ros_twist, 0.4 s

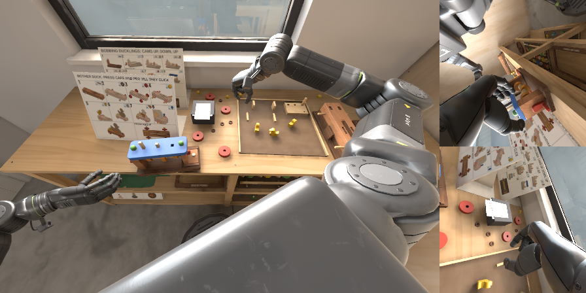R 458 -344 212, 0 -18 -98, 93 36 -7, 15, tips 15 26 124, 15 68 125, 7 43 74, -10 40 66, -21 39 60. L 415 221 114, 70 -65 -31, 70 71 10, 59, tips 15 -10 124, 22 -84 125, 4 -84 125, -12 -85 122, -27 -86 109. Base. Head -27 55. Camera 64 -33 604, 49 -26 -83, -46 -89 1

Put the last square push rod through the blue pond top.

right_twist: {linear: {x: -0.007, y: -0.234, z: -0.035}, angular: {x: -0.12, y: -0.04, z: -0.57}}
right_gripper: {position: 0.015}
right_thumb: {thumb_x: 0.000, thumb_y: 0.000, thumb_z: 0.000}
right_index: {index_x: 0.000, index_y: 0.000, index_z: 0.000}
right_middle: {middle_x: 0.000, middle_y: 0.000, middle_z: 0.000}
right_ring: {ring_x: 0.000, ring_y: 0.000, ring_z: 0.000}
right_little: {little_x: 0.000, little_y: 0.000, little_z: 0.000}
left_twist: {linear: {x: 0.000, y: 0.000, z: 0.000}, angular: {x: 0.00, y: 0.00, z: 0.00}}
left_gripper: {position: 0.059}
left_thumb: {thumb_x: 0.000, thumb_y: 0.000, thumb_z: 0.000}
left_index: {index_x: 0.000, index_y: 0.000, index_z: 0.000}
left_middle: {middle_x: 0.000, middle_y: 0.000, middle_z: 0.000}
left_ring: {ring_x: 0.000, ring_y: 0.000, ring_z: 0.000}
left_little: {little_x: 0.000, little_y: 0.000, little_z: 0.000}
cmd_vel: {linear: {x: 0.000, y: 0.000}, angular: {z: 0.000}}
head: {pan: 0.00, tilt: 0.00}
